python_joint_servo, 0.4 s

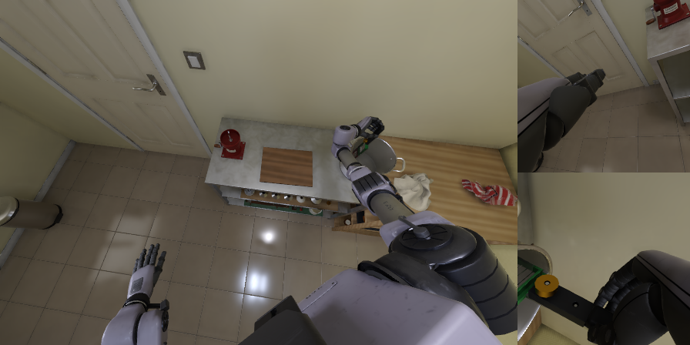R joints 15 34 36 -52 -62 35, 321 -780 278, -68 -68 -27, 71 -70 -4, 19, tips 15 29 124, 22 63 125, 5 63 125, -12 62 122, -31 61 109. L joints -38 32 130 16 -51 14, 301 340 264, 0 0 -100, -99 15 0, 28, tips 55 -104 74, 30 -143 97, 5 -150 106, -20 -144 97, -44 -120 89. Torso joints 778. Base. Head -32 69. Camera 207 -29 1005, 31 -19 -93, -53 -85 0
right.servo_j([0.261, 0.585, 0.622, -0.901, -1.086, 0.605])
right.gripper.move(0.019)
right.move_thumb(0.015, 0.029, 0.124)
right.move_index(0.022, 0.063, 0.125)
right.move_middle(0.005, 0.063, 0.125)
right.move_ring(-0.012, 0.062, 0.122)
right.move_little(-0.031, 0.061, 0.109)
left.servo_j([-0.659, 0.551, 2.262, 0.279, -0.896, 0.246])
left.gripper.move(0.028)
left.move_thumb(0.055, -0.104, 0.074)
left.move_index(0.030, -0.143, 0.097)
left.move_middle(0.005, -0.150, 0.106)
left.move_ring(-0.020, -0.144, 0.097)
left.move_little(-0.044, -0.120, 0.089)
torso.move(0.778)
base.move(0.000, 0.000, 0.000)
head.move(-0.557, 1.201)

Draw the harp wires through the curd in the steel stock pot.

right.servo_j([0.295, 0.555, 0.615, -0.928, -1.111, 0.594])
right.gripper.move(0.005)
right.move_thumb(0.020, 0.078, 0.095)
right.move_index(0.019, 0.033, 0.111)
right.move_middle(0.005, 0.047, 0.118)
right.move_ring(-0.012, 0.054, 0.119)
right.move_little(-0.032, 0.060, 0.109)
left.servo_j([-0.657, 0.550, 2.262, 0.281, -0.896, 0.245])
left.move_index(0.030, -0.144, 0.096)
left.move_middle(0.005, -0.153, 0.102)
left.move_ring(-0.021, -0.144, 0.097)
left.move_little(-0.045, -0.122, 0.085)
